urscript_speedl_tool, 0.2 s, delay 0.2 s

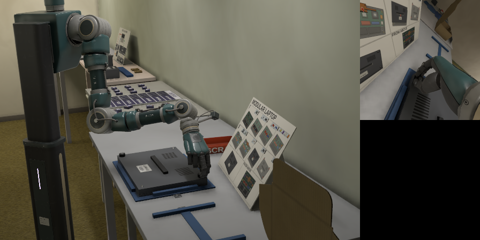R 47 656 1610, 1 100 -2, 29 -3 -96, 11, tips 20 36 123, 23 58 124, 7 65 126, -10 43 56, -22 42 51. Base. Camera 704, -1 28 96, 100 4 0

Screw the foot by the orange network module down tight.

speedl(in_tool([0.003, -0.001, 0.000, -0.01, 0.00, 0.07]), a=5)
rq_move(255)
set_thumb([0.000, 0.009, -0.005])
set_index([0.000, 0.000, 0.000])
set_middle([-0.003, 0.003, 0.001])
set_ring([0.000, 0.000, 0.000])
set_little([0.000, 0.000, 0.000])
set_base([0.000, 0.000, 0.00])
